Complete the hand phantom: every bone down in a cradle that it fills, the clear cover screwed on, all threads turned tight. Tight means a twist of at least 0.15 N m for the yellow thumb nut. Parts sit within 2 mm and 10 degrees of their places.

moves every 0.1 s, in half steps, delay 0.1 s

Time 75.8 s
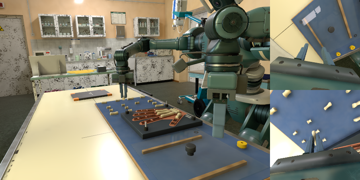C513 R488558476500600500600500506009e516489545 L545546338500600501541500591047e620490338

R595500437502402499500e490496463
R593498438500400500500e489500456
R593502438499400498500e490500450
R592502439500404497500
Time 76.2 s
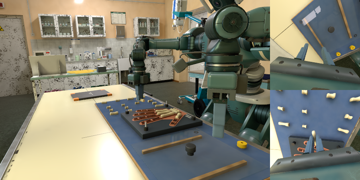C513 R509559462499600500568500574009e514488537 L545546338500600501541500591047e620490338

R587500443502408499500
R574504452500422500500
R555512464499440498500
R533518478499464498500
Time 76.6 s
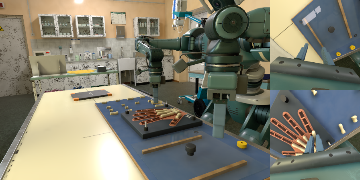C513 R527559451500600500510500599009e513489525 L545546338500600501541500591047e620490338

R516520488500484500500
R505516496500494500500e500502493
R500510500
hold
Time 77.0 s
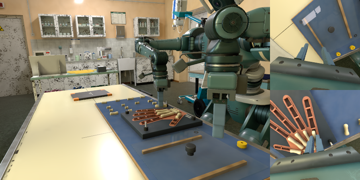C513 R530563449500600500497500600009e513491520 L545545338500600501541500591047e620490338

R500502500
hold
R500500500
hold
R500508500
R500514500
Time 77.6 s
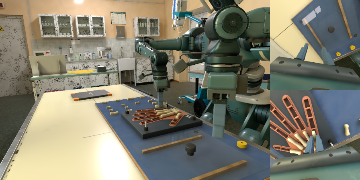C513 R530563449500600500498500600009e513491520 L545546338500600501541500591047e620490338

R502514499
R502512499
R500508500
R500506500
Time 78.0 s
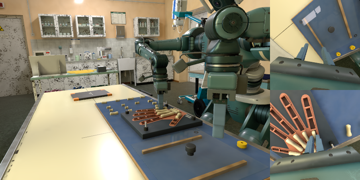C513 R530566448500600500498500600009e513493519 L545546338500600501541500591047e620490338

hold
hold
R500500500500500500506
hold
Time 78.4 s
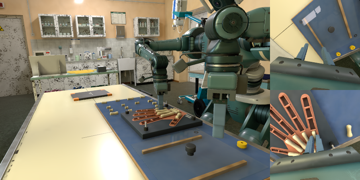C513 R530567448500600500498500600009e513493519 L545546338500600501541500591047e620490338

hold
hold
hold
R501492502
R499482506
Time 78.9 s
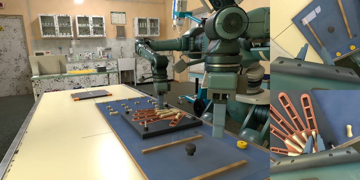C513 R530566449500600500498500600015e513493520 L545546338500600501541500591047e620490338

R494468522
R489460546500498500510
R483468575500494500500
R477484597500492500500e516484608
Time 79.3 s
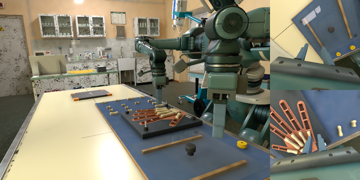C513 R528560456500600500496500600023e513490526 L545546338500600501541499591047e620490338

R474496612500492500500e527490617 Le498498501
R474500619500492500500e540496625
R472500620500492500500
R472502620502492499500
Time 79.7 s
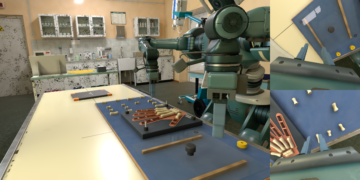C513 R523559481500600499490501600025e519487551 L545545338500600501541500591047e620489338

R472500620502494499500
R472500623500494500500
R472506623501492502500
R473512617503492500500
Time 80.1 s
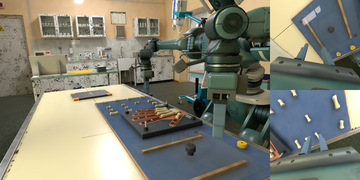C513 R516559507500600499485501599025e536490576 L545546338500600501541499591047e621489338

R476522605502492499500
R478532588500494500500
R485536561501496502500
R491536534
